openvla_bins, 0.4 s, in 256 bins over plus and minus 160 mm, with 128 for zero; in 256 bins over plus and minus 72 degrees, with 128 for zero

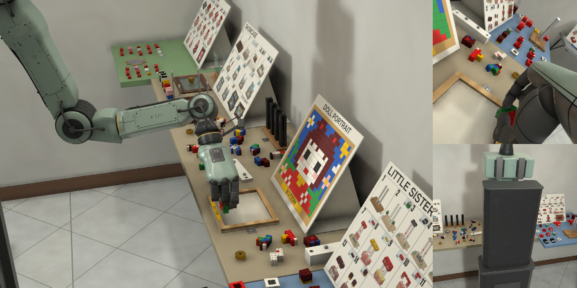R 32 159 1741, 8 90 42, 24 39 -89, 2, tips 23 40 129, 25 69 131, 8 54 76, -14 52 67. Base. Camera 940, -5 -90 -43

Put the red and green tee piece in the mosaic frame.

130 138 125 128 130 128 1 128 128 128 128 128 128 128 128 128 128 128 128 128 128 128
